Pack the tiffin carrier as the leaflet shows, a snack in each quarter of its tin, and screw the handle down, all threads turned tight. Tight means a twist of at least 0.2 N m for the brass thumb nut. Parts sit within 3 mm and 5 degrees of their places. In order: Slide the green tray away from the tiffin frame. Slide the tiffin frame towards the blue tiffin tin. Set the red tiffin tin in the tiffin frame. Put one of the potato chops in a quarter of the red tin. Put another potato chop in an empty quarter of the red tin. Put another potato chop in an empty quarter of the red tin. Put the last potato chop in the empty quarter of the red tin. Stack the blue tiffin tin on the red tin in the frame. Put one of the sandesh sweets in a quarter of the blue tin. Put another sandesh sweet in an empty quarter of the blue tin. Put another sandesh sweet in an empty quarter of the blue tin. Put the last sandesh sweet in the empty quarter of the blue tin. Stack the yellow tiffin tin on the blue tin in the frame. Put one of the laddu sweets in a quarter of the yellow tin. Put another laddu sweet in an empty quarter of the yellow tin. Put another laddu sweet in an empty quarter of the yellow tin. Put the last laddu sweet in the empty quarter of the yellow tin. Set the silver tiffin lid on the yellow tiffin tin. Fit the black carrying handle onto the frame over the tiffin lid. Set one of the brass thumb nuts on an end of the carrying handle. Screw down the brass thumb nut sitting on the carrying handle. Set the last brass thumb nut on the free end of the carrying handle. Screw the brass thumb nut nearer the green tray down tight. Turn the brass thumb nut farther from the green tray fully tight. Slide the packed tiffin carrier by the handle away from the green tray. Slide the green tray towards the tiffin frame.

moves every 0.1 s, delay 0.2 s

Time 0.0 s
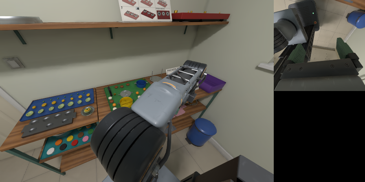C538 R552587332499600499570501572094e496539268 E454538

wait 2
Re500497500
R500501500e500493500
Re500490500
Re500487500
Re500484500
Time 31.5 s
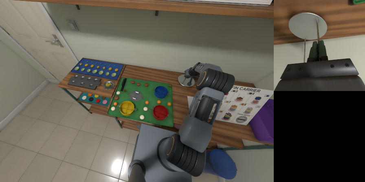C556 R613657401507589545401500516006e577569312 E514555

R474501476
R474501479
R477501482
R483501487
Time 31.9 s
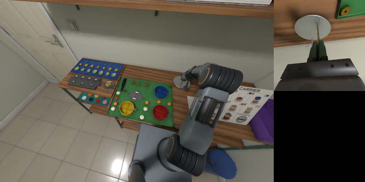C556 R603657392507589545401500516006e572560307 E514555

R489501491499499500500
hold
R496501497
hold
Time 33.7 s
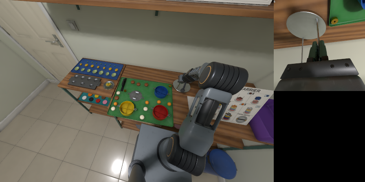C556 R597657386507589545401499516011e569555304 E514555

hold
R500496500
R499487499499499499500
R498477498
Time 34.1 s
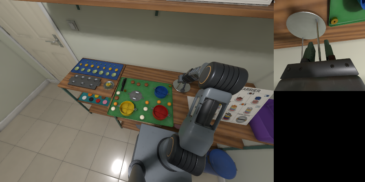C556 R597657386507589545401499516030e569555304 E514555

R498468498
R498468497500499500500
R497478496500496498500
R495491494498489495486
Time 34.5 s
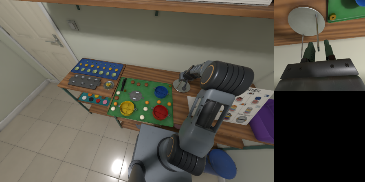C556 R596648386507589545401500515030e567551300 E514555

R493498493496476490500
R492502491495466486500
R490504488495461483500
R488507486494459482500
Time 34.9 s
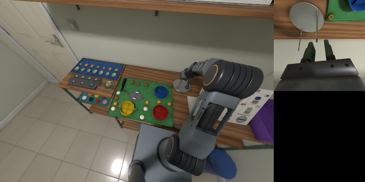C556 R594642383506590544400508497025e565548297 E514555

R487507485494458482500
R487507485493458482500
R487507485494458482500
R488508485494458483500
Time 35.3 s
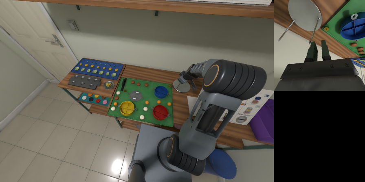C556 R589644378504592540424529441016e563546295 E514555

R488507485494458484500
R487507485494457485500
R487508485495456486500
R487508485495456487500
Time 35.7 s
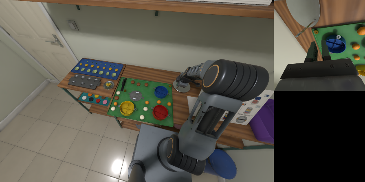C556 R584647371504594534481535408016e561544293 E514555

R487507485495456487500
R487507485495456487500
R488507485494457487500
R488507485494457487500
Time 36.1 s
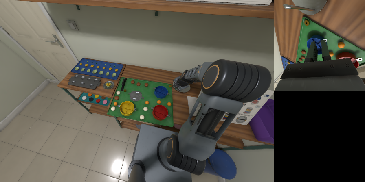C556 R578650365502595530547525416016e559543291 E514555

R487507485495456487500
R487507485495456488500
R488507485495456490500
R487507485496455492500
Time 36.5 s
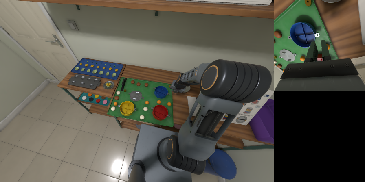C556 R573653358503597524592507461016e557542290 E514555

R487507485496456493500
R488507486496457493500
R490506488496460493500
R491505489496461493500
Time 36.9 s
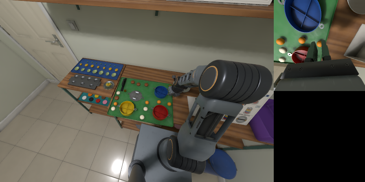C556 R568656352501598520596494526016e555541289 E514555

R490505488496458493500
R490506488496456493500
R489506487496455493500
R488507486496455494500
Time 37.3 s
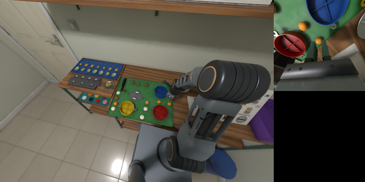C556 R563659346501599515564488576016e554541289 E514555

R487507485496455496500
R487507484496455497500
R487507484497454498500
R486508484497455498500
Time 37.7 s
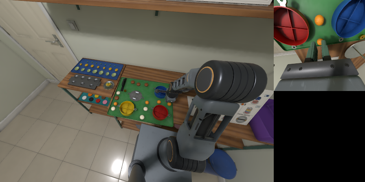C556 R558661340501600510502490600016e552541289 E514555

R486508483496455498500
R486507484496458498500
R488506486497462498500
R491505489498469498500
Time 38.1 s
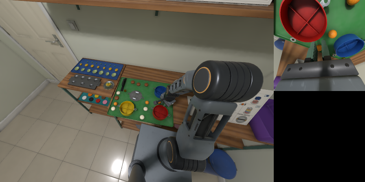C556 R553665333499600504439496579016e550541289 E514555

R494504492499478499500
R496502495499486500500
hold
R500500500
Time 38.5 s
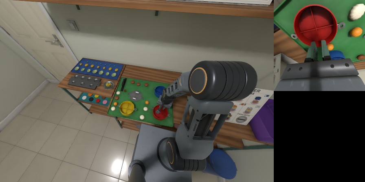C556 R549667328500600501410500544016e548541289 E514555

hold
hold
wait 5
R501506499500501500500
R502512499500503500500
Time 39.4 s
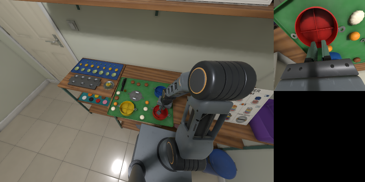C556 R548667328500600500408500539016e548541289 E514555

R502518499500504500500
R501521500500503500500
R501522500
R500521500
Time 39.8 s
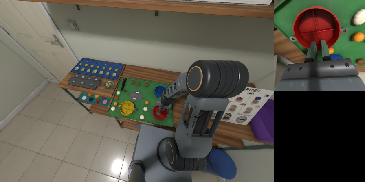C556 R549672327500600500409500542016e548543294 E514555

R500516499
R500511499
R500506500
hold
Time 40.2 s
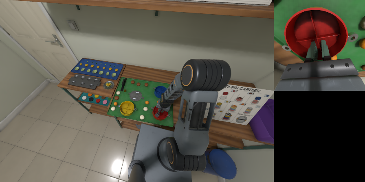C556 R549680327500600500410500543016e549549302 E514555

hold
R500499500500500500484
R500500500
hold
hold
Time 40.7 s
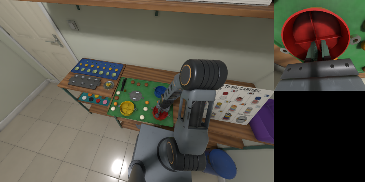C556 R549682327500600500410500543016e549550303 E514555

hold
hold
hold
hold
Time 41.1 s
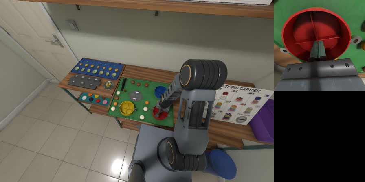C556 R549682327500600500410500543002e549550303 E514555

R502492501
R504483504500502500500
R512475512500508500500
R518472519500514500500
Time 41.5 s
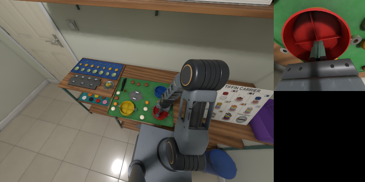C556 R549680327500600500410500544001e549549302 E514555

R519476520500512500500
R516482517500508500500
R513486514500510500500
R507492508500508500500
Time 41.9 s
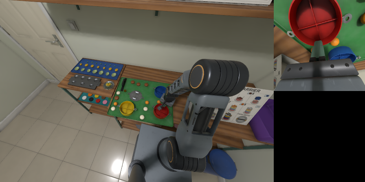C556 R556669335500600500418500557000e552544295 E514555

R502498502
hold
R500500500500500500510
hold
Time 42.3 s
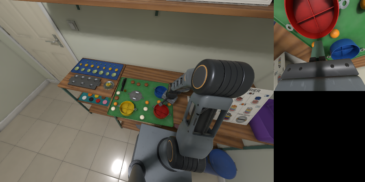C556 R558666338500600500423500564000e553544294 E514555

hold
hold
hold
hold
R499500499500500500506
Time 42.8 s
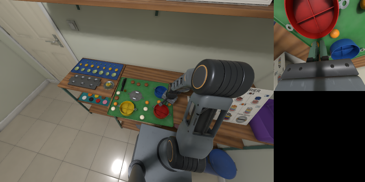C556 R558666338500600500423500564010e553544294 E514555

R497500496500498500500
R493501491500496500500
R489502486500493500500
R487502484500492500500
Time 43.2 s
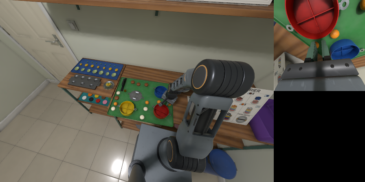C556 R558666337500600500422500563016e553543293 E514555

R489501487500494500500
R493501492500496500500
R497500496
hold
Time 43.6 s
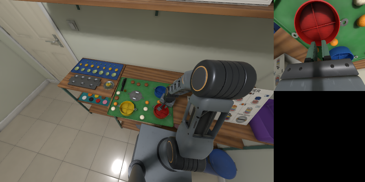C556 R553667331500600500417500555016e550542291 E514555

R500500500
hold
hold
hold
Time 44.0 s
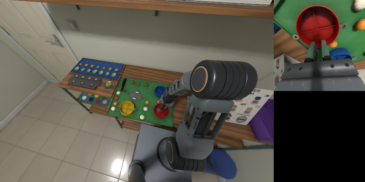C556 R552667330500600500416500554016e550542291 E514555

hold
R499506499500499500500
R498512499500497500500
R498518499500497500500
R498521500500498500500
